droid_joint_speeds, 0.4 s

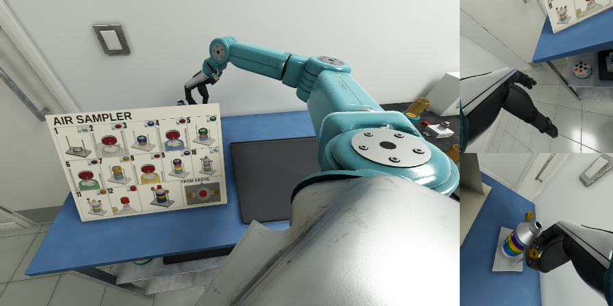R joints 85 69 -73 77 91 -58 -11, 570 -464 1002, -1 0 -100, 96 28 -1, 20, tips 14 30 124, 21 64 126, 4 65 125. L joints 5 10 -12 144 0 -107 16, 364 196 892, -6 0 -100, -100 0 6, 96, tips 15 12 123, 21 -106 124, 4 -106 125. Torso joints 304. Base. Head -53 46. Camera 119 -64 1360, 42 -55 -72, -80 -61 0

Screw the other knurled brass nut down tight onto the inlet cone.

[0.18, -0.08, -0.26, 0.49, -1.30, -0.50, 2.54, 0.97, 0.002, 0.016, -0.006, -0.002, -0.011, -0.005, 0.000, -0.004, -0.002, 0.00, 0.00, 0.00, 0.00, 0.00, 0.00, 0.00, 0.00, 0.000, 0.000, 0.000, 0.000, 0.000, 0.000, 0.000, 0.000, 0.000, 0.000, 0.000, 0.000, 0.000, 0.00, 0.00]
